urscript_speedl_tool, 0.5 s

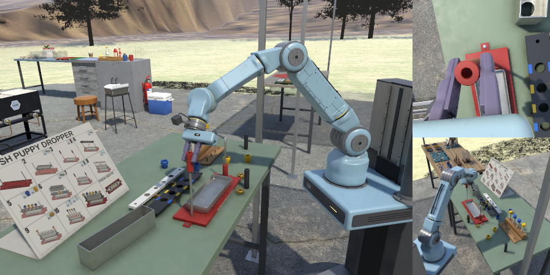R -68 377 893, -27 77 -57, -91 -1 42, 21. Camera 596, -1 33 94, 100 2 0

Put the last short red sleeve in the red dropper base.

speedl(in_tool([-0.107, -0.001, 0.128, 0.00, 0.00, 0.00]), a=5)
rq_move(210)
